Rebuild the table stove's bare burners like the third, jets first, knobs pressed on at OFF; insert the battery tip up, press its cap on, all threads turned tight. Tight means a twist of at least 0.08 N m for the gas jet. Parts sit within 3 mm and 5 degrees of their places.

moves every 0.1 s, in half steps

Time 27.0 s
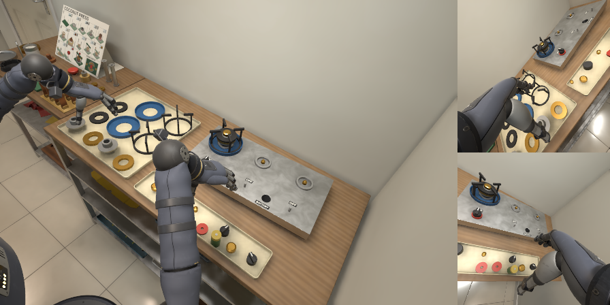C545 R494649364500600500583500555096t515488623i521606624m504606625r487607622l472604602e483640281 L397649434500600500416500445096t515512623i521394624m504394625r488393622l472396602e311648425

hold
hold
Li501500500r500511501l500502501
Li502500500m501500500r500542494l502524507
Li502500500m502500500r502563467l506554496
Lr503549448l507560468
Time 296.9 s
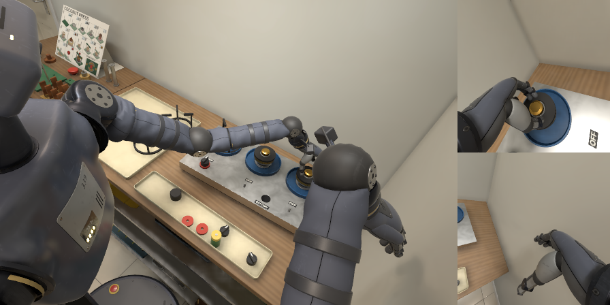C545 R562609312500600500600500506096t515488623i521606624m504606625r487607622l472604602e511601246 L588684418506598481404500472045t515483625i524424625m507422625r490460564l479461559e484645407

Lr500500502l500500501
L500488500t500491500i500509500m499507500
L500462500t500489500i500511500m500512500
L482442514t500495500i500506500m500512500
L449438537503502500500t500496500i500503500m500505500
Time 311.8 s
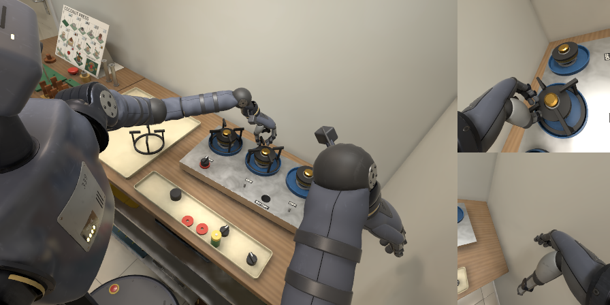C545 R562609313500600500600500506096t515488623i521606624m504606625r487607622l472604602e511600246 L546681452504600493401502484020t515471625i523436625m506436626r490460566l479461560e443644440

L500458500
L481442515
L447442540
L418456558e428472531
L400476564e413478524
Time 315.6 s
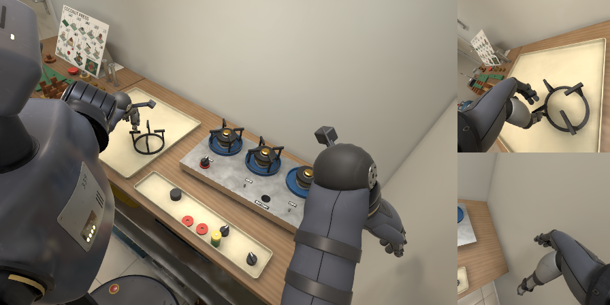C545 R562609313500600500600500506096t515488623i521606624m504606625r487607622l472604602e511600246 L414688471501600500518500402022t515472625i523435625m506435626r490460566l479461560e382667380

hold
hold
L504514501499502502500
L508528503
L506532502
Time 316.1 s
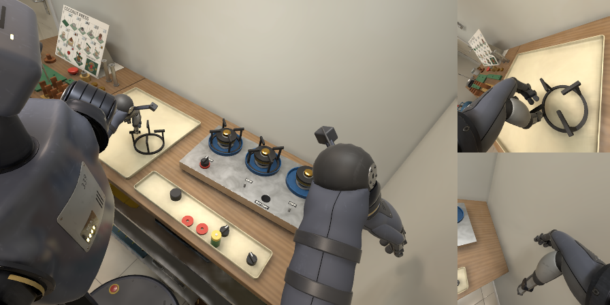C545 R562609312500600500600500506096t515488623i521606624m504606625r487607622l472604602e511600246 L415692472500600500517500402022t515472625i523435625m506435626r490460566l479461560e382668380

L502530501
L500518500
hold
hold
L500500500t500495500i500503500m500505500
Lt500494500i500504500m500506500
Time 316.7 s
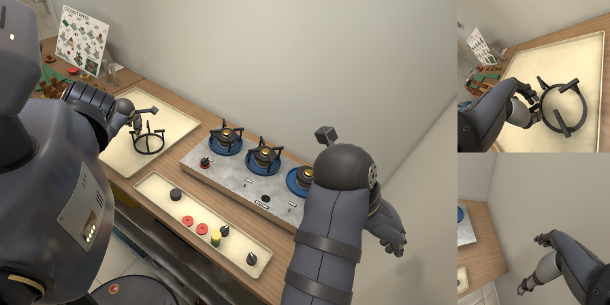C545 R562609312500600500600500506096t515488623i521606624m504606625r487607622l472604602e511600246 L415696472500600500517500402020t515471625i523435625m506436626r490460566l479461560e383668378

Li500504500m500506499
Lt500495500i500505500m500506499
Lt500495500i500505500m500505500
Lt500495500i500505500m500502500
Lt500499500i500505500m500499500
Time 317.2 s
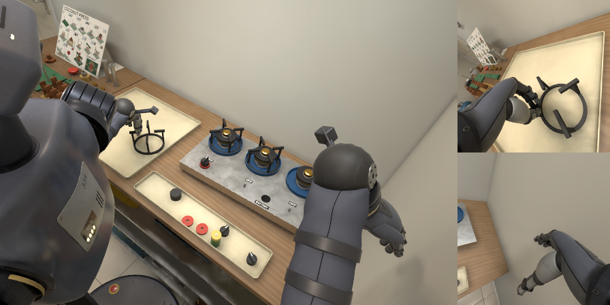C545 R562609313500600500600500506096t515488623i521606624m504606625r487607622l472604602e511600246 L415696472500600500517500402006t515464625i524442625m506443626r490460566l479461560e384668378

Lt500498499i500502500m500501499
Lt502480492i498508496m500510495r500500499l500500499
Lt504463481i496517492m499518491r500500497l500500497
Lt507453470i495523488m498523486l501500497
Lt507455471r500500497
Lr500500497l501499498
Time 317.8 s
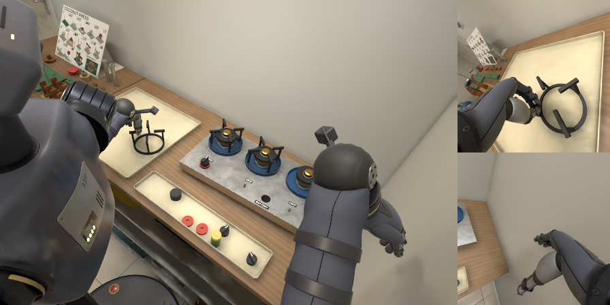C545 R562609313500600500600500506096t515488623i521606624m504606625r487607622l472604602e511600246 L415696472500600500517500402002t515461624i524445625m506445625r490460563l479461557e384668378

Ll500500498
Lr500500497l500500498
L500496500l500500498
L500482500r500499497l500499498
L500464500
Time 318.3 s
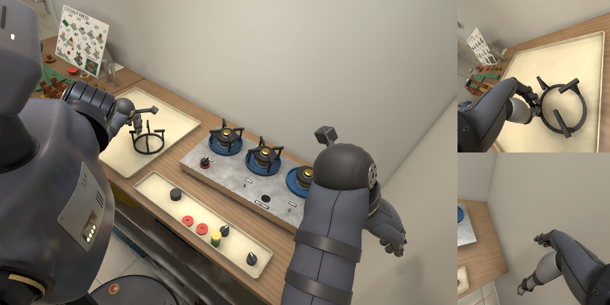C545 R562609313500600500600500506096t515488623i521606624m504606625r487607622l472604602e511600246 L415695472500600500517500402002t515461624i524444625m506444625r490460559l479460553e383668379

L500444500r500499498l500499498
L504428501
L514418505500504500500
L523416510500510500500i495523488m498522487r499499499l500499499
L535420517500514500500
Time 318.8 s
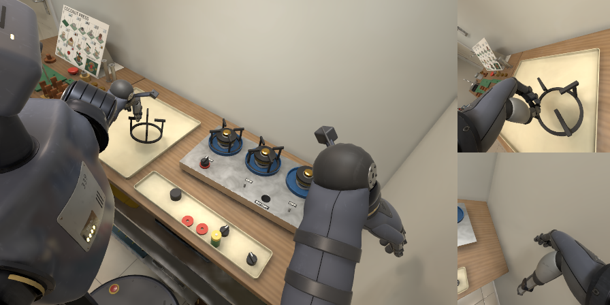C545 R562609313500600500600500506096t515488623i521606624m504606625r487607622l472604602e511600246 L418676473499600500514500401002t516461624i524444625m506445624r490459557l478459551e382666390

L547428521500516497500
L559436522500518497500r500499499
L566446523500518500500
L573454521500518500500e525478575
L577460519501518498500e529478570
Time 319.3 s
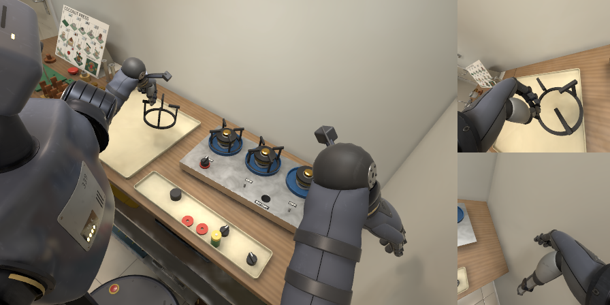C545 R562609313500600500600500506096t515488623i521606624m504606625r487607622l472604602e511600246 L434660479499600500498500400001t516461624i523444625m506445624r490458556l478458551e387661412

L579466515501516498500e537480564
L580470514500516497500e540480559
L583472511500516497500
L585476507501516498500
L586480503501516498500
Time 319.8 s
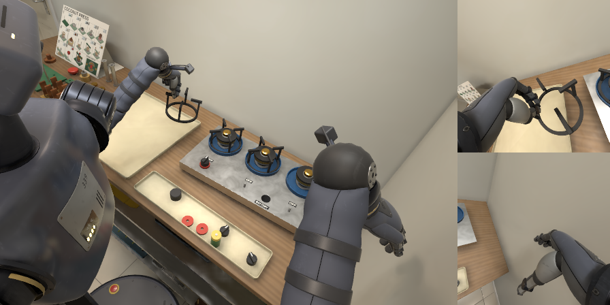C545 R562609313500600500600500506096t515488623i521606624m504606625r487607622l472604602e511600246 L457653483499600500482500402001t516461624i523444625m506445624r490457556l478458551e398655428

L586480500500516497500
L585482497500516497500
L585484495501516498500
L585486492501514498500e540470536
L584486489500514497500
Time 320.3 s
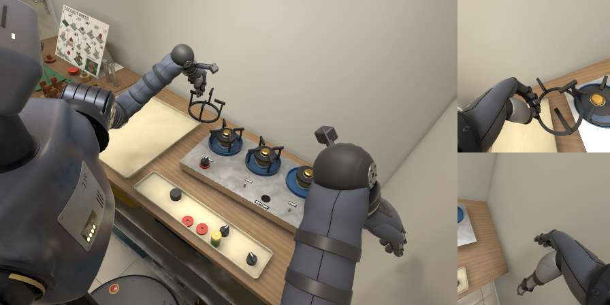C545 R562609313500600500600500506096t515488623i521606624m504606625r487607622l472604602e511600246 L481649482499600500468500405001t516461624i523444625m506445624r490457556l478458551e411648439

L585488485500514497500
L586488483500516497500
L586490480500516497500t505457472i496524487r500499500
L584492479501514498500
L582492475501514498500
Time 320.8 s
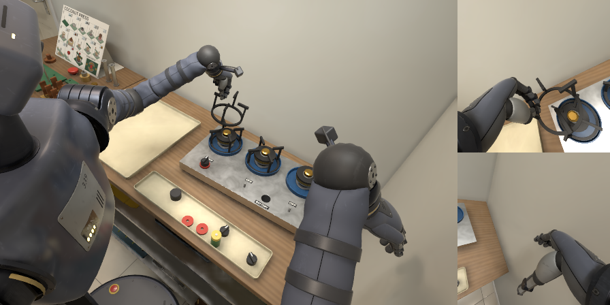C545 R562609313500600500600500506096t515488623i521606624m504606625r487607622l472604602e511600246 L505647477499600500455500411001t516461624i522444625m506445624r490457556l478458551e425639446

L582492472500516497500
L583492471498516496500
L584494469500516497500
L582496465500518497500
L582496462500518497500
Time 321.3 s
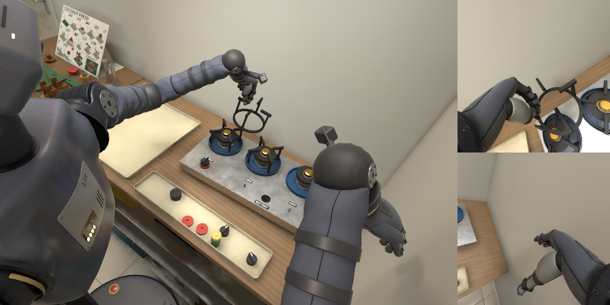C545 R562609313500600500600500506096t515488623i521606624m504606625r487607622l472604602e511600246 L528647470499600500442500419001t516461624i522444625m506445624r490457556l478458551e441634447

L581496461500518497500
L580496458500518497500
L577498456498518499500
L575498455498518499500
L574500453500520497500
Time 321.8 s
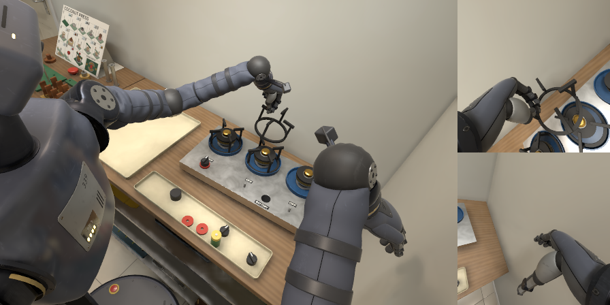C545 R563609313500600500600500506096t515488623i521606624m504606625r487607622l472604602e511600246 L550647459499600500429499430001t516461624i522444625m506445624r490457556l478458551e460634440

L572502449500520497500
L570502448500520497500
L569504447500522497500
L567506446500524497500
L564508443500524497500t504457473m498521488
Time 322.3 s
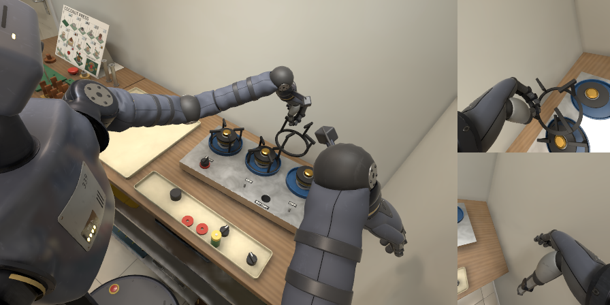C545 R563609313500600500600500506096t515488623i521606624m504606625r487607622l472604602e511600246 L569649444500600500416500446001t516461624i522444625m506445624r490457556l478458551e475633430

L559510440500526500500
L555512439500528500500
L548514441500528497500
L539516446500528497500
L527516458498522499500
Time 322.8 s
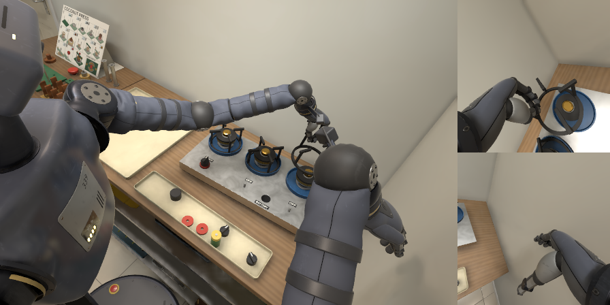C545 R563609313500600500600500506096t515488623i521606624m504606625r487607622l472604602e511600246 L584654428500600500405500470001t515461624i522444625m506445625r490457556l478458551e485631420

L519516469498516499500
L509518482498510499500
L500518493
L498510499
hold
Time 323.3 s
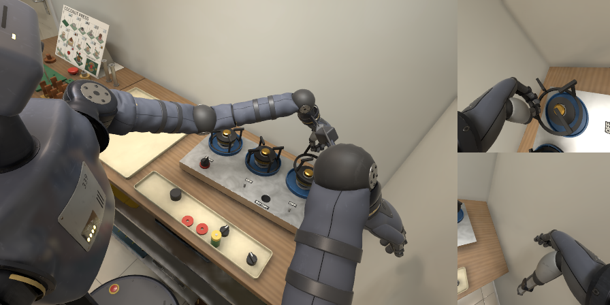C545 R563609313500600500600500506096t515488623i521606624m504606625r487607622l472604602e511600246 L587659424500600500402500478001t515461624i522444625m506445625r490457556l478458551e486632418

hold
hold
hold
L498496499
hold
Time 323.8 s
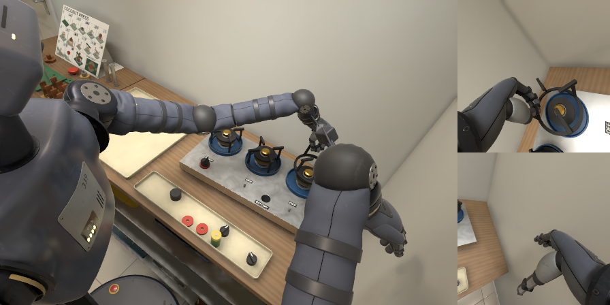C545 R563609313500600500600500506096t515488623i521606624m504606625r487607622l472604602e511600246 L587659424500600500403500478001t515461624i522444625m506445625r490457556l478458551e486632418

hold
L497496498
hold
hold
hold
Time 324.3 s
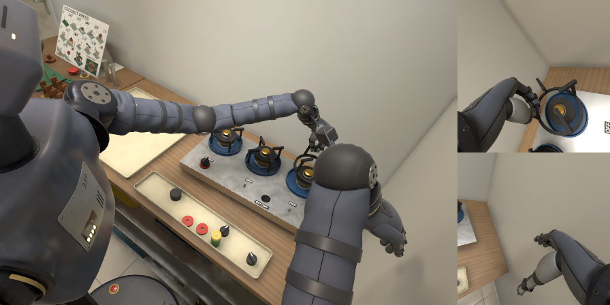C545 R563609313500600500600500506096t515488623i521606624m504606625r487607622l472604602e511600246 L587659424500600500403500478001t515461624i522444625m506445625r490457556l478458551e486632418

L500502500498510499500
L500510500498516499500
L500524500500512500500
L500534500
L500542497498502499500
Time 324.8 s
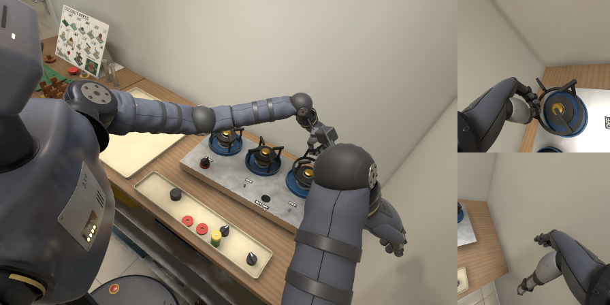C545 R563609313500600500600500506096t515488623i521606624m504606625r487607622l472604602e511600246 L587665424500600500401500486001t515461624i522444625m506445625r490457556l478458551e485633418

L498542499
L498540499
L497538500
L495534506494500498500t503457473i496524487
L492528514491498495500
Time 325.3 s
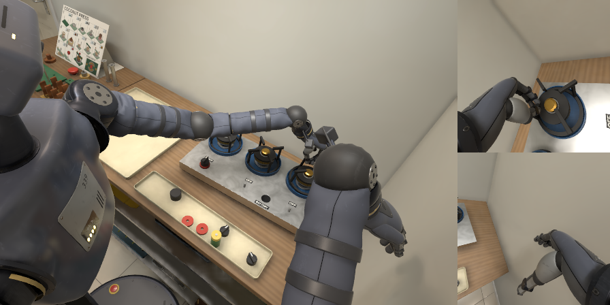C545 R563609313500600500600500506096t515488623i521606624m504606625r487607622l472604602e511600246 L587677424501600498401500486001t515461624i523444625m506445625r490457556l478458551e483637416

L491522515491498495500
L493514512492500497500
L495506506494500498500i495522488
hold
hold
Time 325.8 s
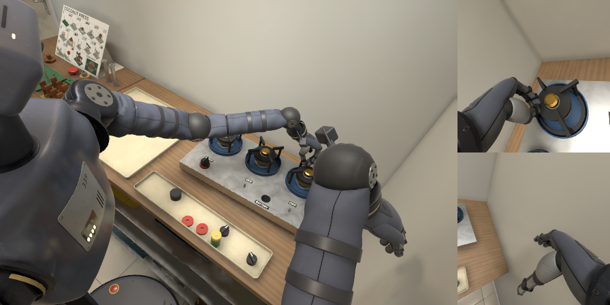C545 R563609313500600500600500506096t515488623i521606624m504606625r487607622l472604602e511600246 L586681427504600492401502485001t515461624i524444625m507445625r490457556l478458551e481639418

hold
L498496499500496500500
L498496499500490500500
hold
hold
